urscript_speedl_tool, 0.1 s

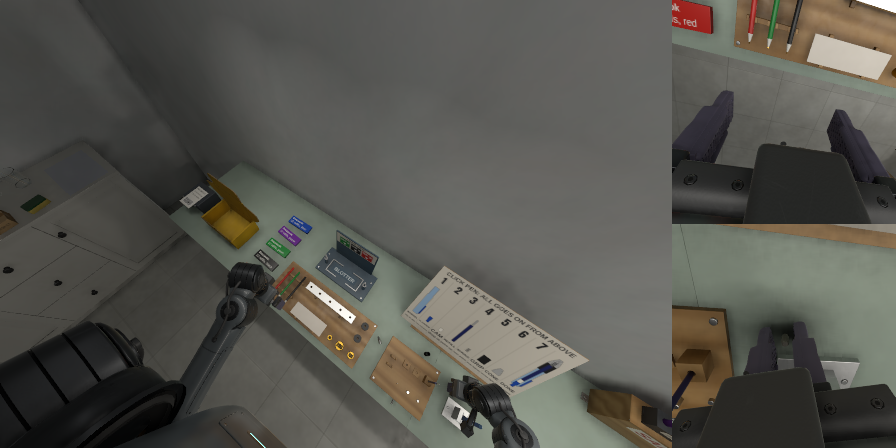R 407 950 -103, 0 100 0, 93 0 -38, 20. L -222 759 167, 0 100 0, 84 0 -55, 94. Base. Camera 970, 0 86 50, 100 0 0

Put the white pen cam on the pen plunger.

speedl(in_tool([0.000, 0.000, 0.000, 0.00, 0.00, 0.00]), a=5) # right
rq_move(236) # right
speedl(in_tool([0.000, 0.000, 0.000, 0.00, 0.00, 0.00]), a=5) # left
rq_move(0) # left
set_base([0.000, 0.000, 0.00])
